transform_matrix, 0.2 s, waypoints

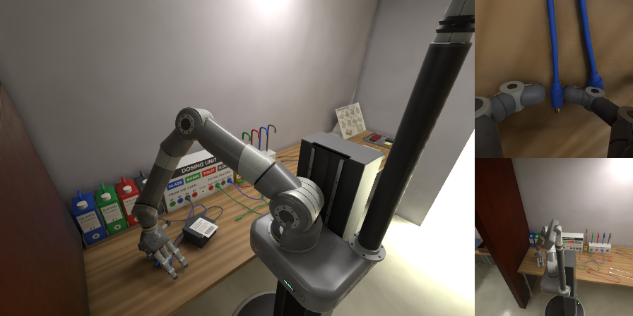R 393 -409 7, 4 11 -99, -45 89 8, 20, tips 0 -23 157, 30 124 157, 0 21 160, -30 125 157. Base. Camera 448 278 841, -50 -72 -48, -82 58 -1
matrix: -0.892 -0.450 0.041 0.393 -0.443 0.890 0.110 -0.409 -0.086 0.080 -0.993 0.007; gripper: 0.020; thumb: 0.000 -0.023 0.157; index: 0.030 0.124 0.157; middle: 0.000 0.021 0.160; ring: -0.030 0.125 0.157
base: 0.000 0.000 0.000

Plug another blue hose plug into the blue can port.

matrix: -0.893 -0.448 0.041 0.393 -0.442 0.891 0.109 -0.410 -0.085 0.079 -0.993 0.007; thumb: 0.000 -0.023 0.158; middle: 0.000 0.020 0.160
